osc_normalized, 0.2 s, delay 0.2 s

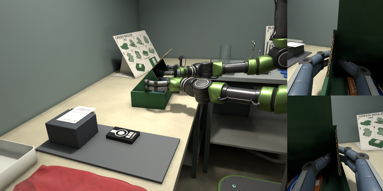R 578 -124 115, 100 -4 1, -4 -100 0, 0, tips 0 -4 142, 12 11 146, -12 11 145. L 567 74 115, 99 11 1, 11 -99 0, 7, tips 0 8 142, 12 -16 146, -12 -16 145. Base. Camera 294 880 393, 32 -87 -37, -94 -33 -4

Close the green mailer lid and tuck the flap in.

[-0.003, 0.001, 0.002, 0.000, 0.000, 0.000, 1.00, 0.000, 0.000, 0.000, 0.000, 0.000, 0.000, 0.000, 0.000, 0.000, -0.187, 0.018, 0.026, 0.027, 0.093, -0.163, 0.28, 0.000, 0.009, 0.003, 0.000, 0.000, 0.000, 0.000, 0.018, 0.004, 0.000, 0.000, 0.000]
